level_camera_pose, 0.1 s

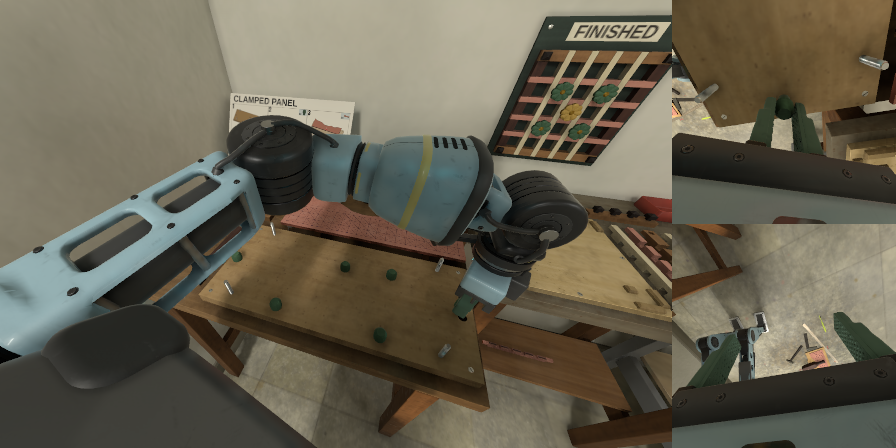R 464 272 -66, 0 100 0, 88 0 -47, 110. L 225 365 204, 0 100 0, 65 1 76, 21. Base. Head 29 41. Camera 1226, 0 66 75, 100 0 0
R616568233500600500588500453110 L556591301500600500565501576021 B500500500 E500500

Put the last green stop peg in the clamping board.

L557591301500600500565501576000
